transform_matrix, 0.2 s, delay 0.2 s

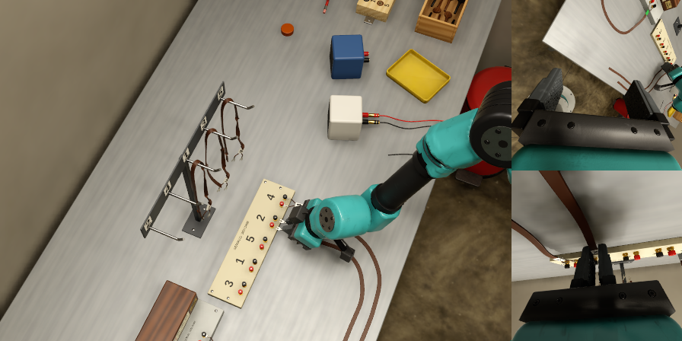R 571 -526 29, 46 -29 -84, 52 85 0, 9. L 553 -5 188, 42 -42 -81, -10 -90 41, 94. Camera 681 45 1439, -3 -46 -89, -99 12 -3
right matrix: -0.717 0.520 0.464 0.571 0.434 0.854 -0.286 -0.526 -0.545 -0.004 -0.838 0.029; gripper: 0.009
left matrix: 0.901 -0.098 0.422 0.553 0.096 -0.905 -0.415 -0.005 0.422 0.415 -0.806 0.188; gripper: 0.094

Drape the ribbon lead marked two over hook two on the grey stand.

right matrix: -0.708 0.535 0.461 0.570 0.451 0.845 -0.288 -0.526 -0.543 0.004 -0.840 0.033; gripper: 0.000
